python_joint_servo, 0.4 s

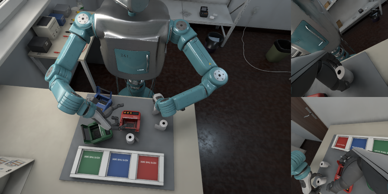R joints 73 23 -48 85 90 -82 72, 513 1 205, -56 71 -42, 75 21 -63, 55, tips 15 0 124, 15 94 125, 6 44 74. L joints 80 41 -82 101 112 -96 -99, 372 170 56, -1 0 -100, 94 34 -1, 51, tips 15 -13 125, 21 -80 126, 4 -77 125. Torso joints 271. Base. Camera 789 96 830, -52 0 -85, -7 100 4
right.servo_j([1.280, 0.394, -0.833, 1.476, 1.564, -1.440, 1.257])
right.gripper.move(0.055)
right.move_thumb(0.015, 0.000, 0.124)
right.move_index(0.015, 0.094, 0.125)
right.move_middle(0.006, 0.044, 0.074)
left.servo_j([1.402, 0.713, -1.426, 1.766, 1.957, -1.671, -1.731])
left.gripper.move(0.051)
left.move_thumb(0.015, -0.013, 0.125)
left.move_index(0.021, -0.080, 0.126)
left.move_middle(0.004, -0.077, 0.125)
torso.move(0.271)
base.move(0.000, 0.000, 0.000)

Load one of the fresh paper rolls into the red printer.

right.gripper.move(0.054)
right.move_thumb(0.015, -0.001, 0.124)
left.servo_j([1.396, 0.714, -1.428, 1.765, 1.950, -1.666, -1.735])
left.gripper.move(0.037)
left.move_thumb(0.015, -0.019, 0.125)
left.move_index(0.021, -0.070, 0.126)
left.move_middle(0.004, -0.069, 0.125)
